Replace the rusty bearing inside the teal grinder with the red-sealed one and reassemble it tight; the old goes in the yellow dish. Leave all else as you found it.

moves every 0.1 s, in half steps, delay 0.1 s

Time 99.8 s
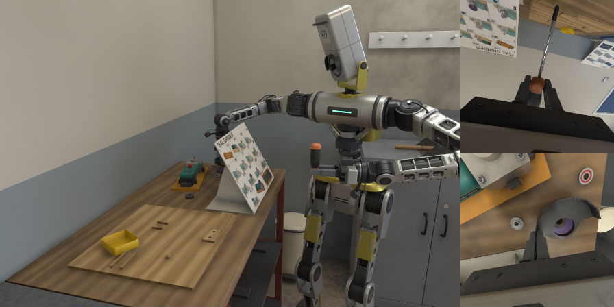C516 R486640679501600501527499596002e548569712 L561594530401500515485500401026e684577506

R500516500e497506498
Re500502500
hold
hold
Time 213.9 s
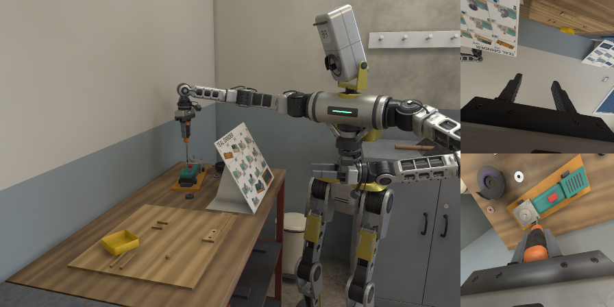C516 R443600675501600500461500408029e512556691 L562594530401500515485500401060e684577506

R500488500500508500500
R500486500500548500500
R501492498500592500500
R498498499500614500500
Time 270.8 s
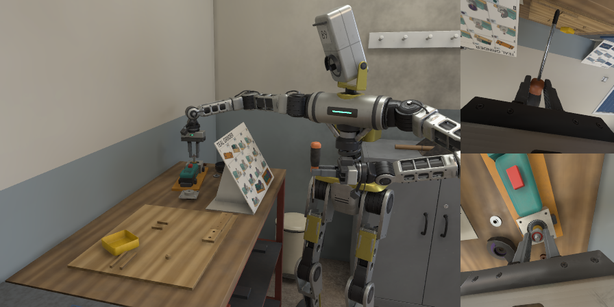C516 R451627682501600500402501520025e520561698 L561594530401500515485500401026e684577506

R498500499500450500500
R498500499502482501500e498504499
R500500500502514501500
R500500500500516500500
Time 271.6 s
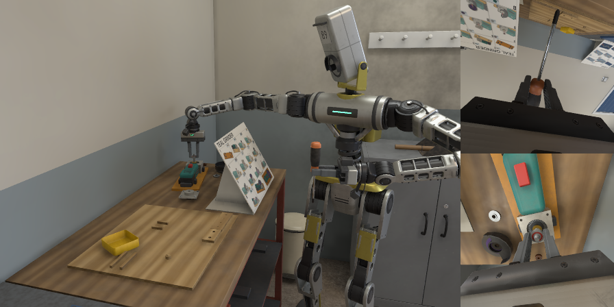C516 R451627682501600500400501507025e520561698 L561594530401500515485500401026e684577506

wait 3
R500506500
R500510500
R500512500
R500512500
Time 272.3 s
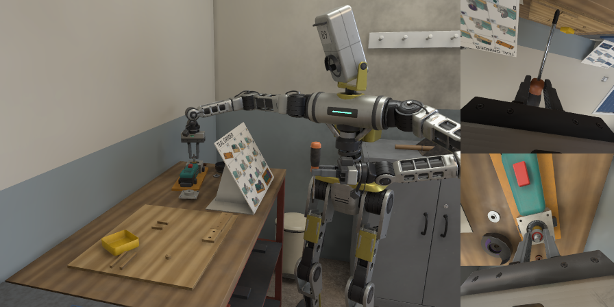C516 R451629682501600500400501507025e520561698 L561594530401500515485500401026e684577506

R500512500
R500510500
R500510500
R500512500
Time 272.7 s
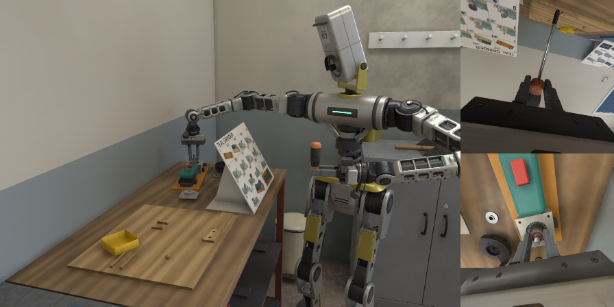C516 R451631682501600500400501507025e519561698 L561594530401500515485500401026e684577506

R500510500
hold
hold
hold
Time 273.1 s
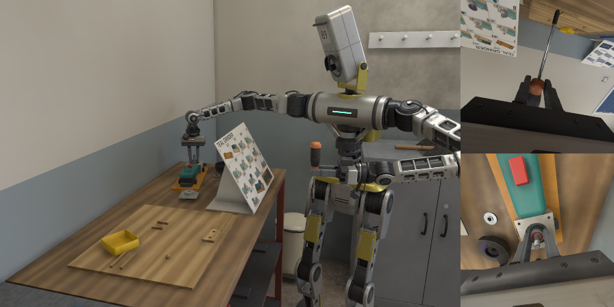C516 R451633682501600500400501507025e519561697 L561594530401500515485500401026e684577506

R500500500500500500519
hold
hold
hold
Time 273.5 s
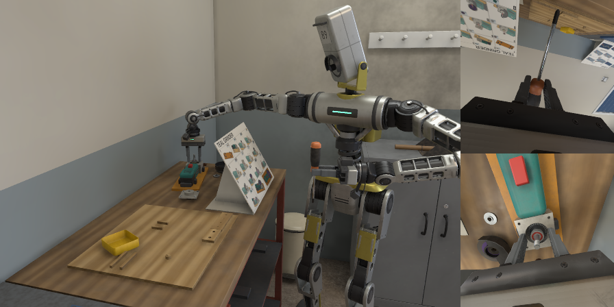C516 R451633682501600500400501507044e519561697 L561594530401500515485500401026e684577506

R500496500
R500474500
R501452498
R501440491
R501442477e504504501
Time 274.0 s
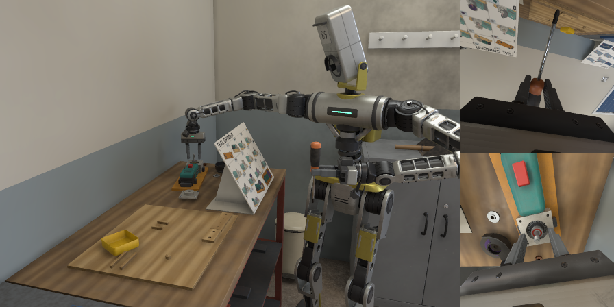C516 R451626682500600500400500507044e520560698 L561594530401500515485500401026e684577506

R500464438
R502488398
R504500378500500500500
R502500372
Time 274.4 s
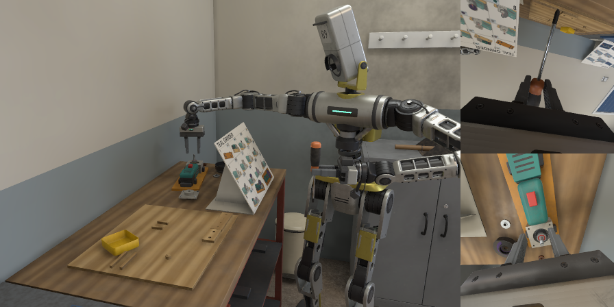C516 R451619666500600501400500507044e516560694 L561594530401500515485500401026e684577506

R502500372
R505500372
R505500372
R504500373
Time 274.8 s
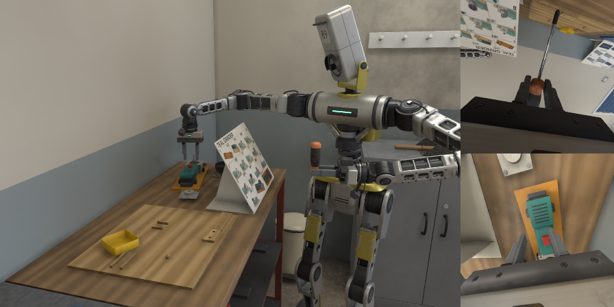C516 R452619638500600500400500507044e506558682 L561594530401500515485500401026e684577506

R501502374
R502508377500502500500
R503530397e467500426
R503550426e478504442
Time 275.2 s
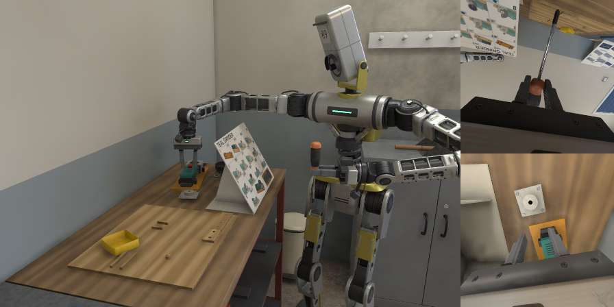C516 R453621611500600501400500508044e497558665 L561594530401500515485500401026e684577506

R500554460497500501500e490508465
R498546484
R499526497
hold
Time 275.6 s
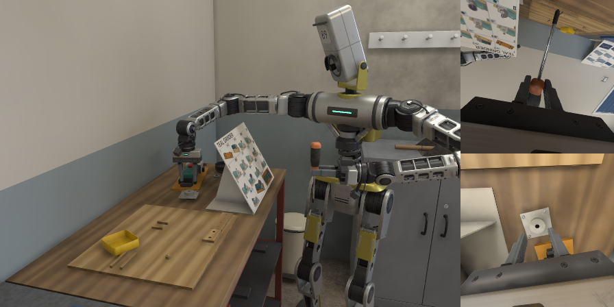C516 R453631604500600500400500508044e496560659 L561594530401500515485500401026e684577506

hold
R501516503500500500540
R499536502500500500540
R499544502502500501540
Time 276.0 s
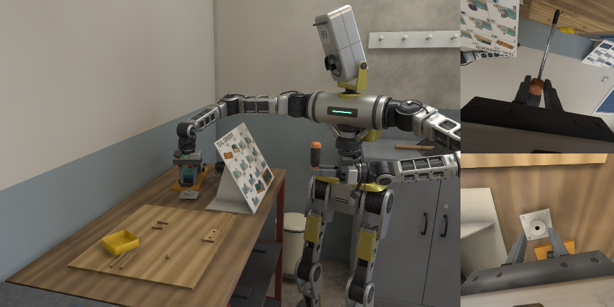C516 R453634604500600500400500508058e496561659 L561594530401500515485500401026e684577506

R500542500502500501515
R502540501
R500536500
R500522500
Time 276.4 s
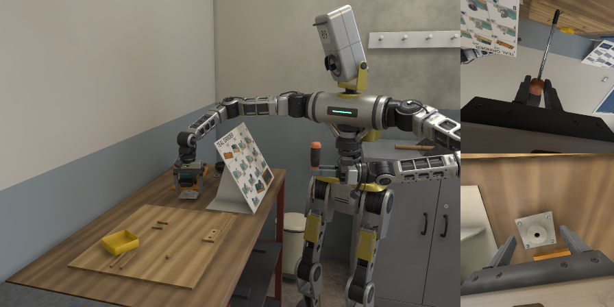C516 R453643604500600501400500508088e495564657 L561594530401500515485500401026e684577506

hold
hold
hold
R498498499499500502460
R500500500499500502460
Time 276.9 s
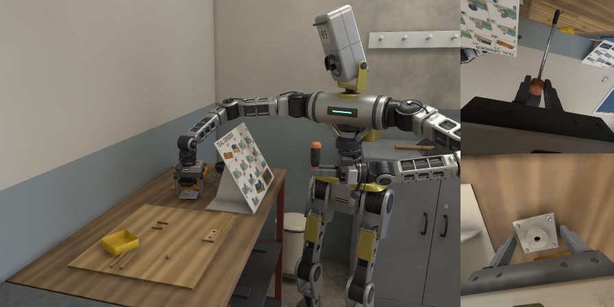C516 R453645604500600501400500508088e495564657 L561594530401500515485500401026e684577506

R500500500500500500460
hold
hold
R500500500500500500460
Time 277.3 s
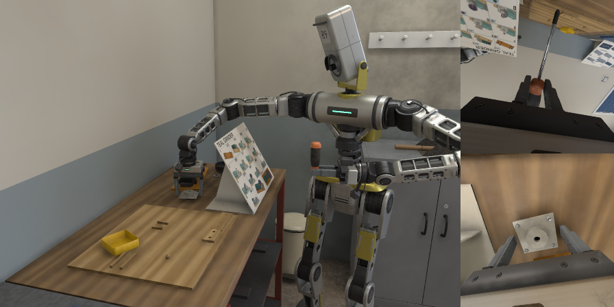C516 R453645604500600500400500508077e495564657 L561594530401500515485500401026e684577506

R500500500500500500490
R500500500500500500490
R500490500500500500490
R500474500
R500450500
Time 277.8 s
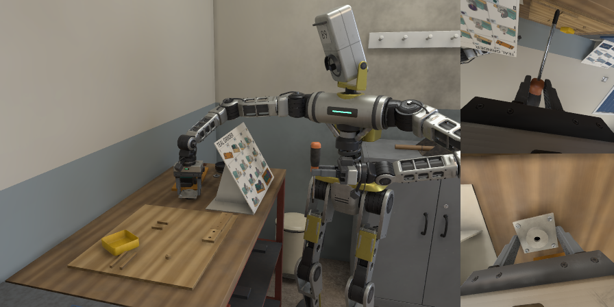C516 R453643604500600500400500508073e495564657 L561594530401500515485500401026e684577506

R502426501
R500410512
R499402531
R500418562
